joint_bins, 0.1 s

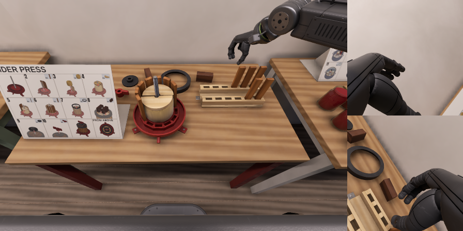R joints 112 49 -115 87 97 -46 14, 623 -231 249, 0 1 -100, 92 40 0, 27, tips 12 19 104, 20 59 105, 6 59 105, -8 33 56, -18 33 50. L joints 85 106 -64 114 126 -37 -25, 450 404 420, 56 -27 -79, -71 34 -62, 81, tips 13 10 103, 18 -89 104, 3 -90 105, -11 -90 102, -24 -88 86. Torso joints 683. Base. Head 0 54. Camera 125 1 583, 58 0 -81, 0 -100 0

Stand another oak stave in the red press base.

121 123 126 113 122 130 139 85 128 128 128 128 128 128 128 128 128 128 128 128 128 128 128 128 128 128 128 128 128 128 255 128 128 128 128 128 128 128 128 128 128 128 128 128 128 128 128 128 128 128 128 128
